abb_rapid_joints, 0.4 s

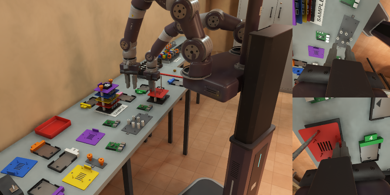R joints -25 71 17 54 1 37 -86, 518 30 911, 0 1 -100, 93 36 1, 5. L joints 17 21 30 105 0 23 -77, 389 288 1065, 0 0 -100, -87 -50 0, 26. Torso joints 884. Base. Camera -529 978 1604, 67 -57 -47, -66 -75 -4
T_ROB_R: MoveAbsJ [-25.4,71.2,17.1,53.9,0.5,37.3,-86.1], vmax, fine, tool0;
T_ROB_R: g_MoveTo 4.8;
T_ROB_L: MoveAbsJ [16.8,21.3,30.4,105.4,0.3,22.8,-77.4], vmax, fine, tool0;
T_ROB_L: g_MoveTo 26.2;
Set_torso [883.8];
Set_base [0.0,0.0,0.0];

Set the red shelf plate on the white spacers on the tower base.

T_ROB_R: MoveAbsJ [-25.5,72.3,17.0,53.1,0.4,37.1,-85.9], vmax, fine, tool0;
T_ROB_R: g_MoveTo 20.7;
T_ROB_L: MoveAbsJ [16.9,21.4,30.4,105.3,0.4,22.9,-77.6], vmax, fine, tool0;
T_ROB_L: g_MoveTo 22.2;
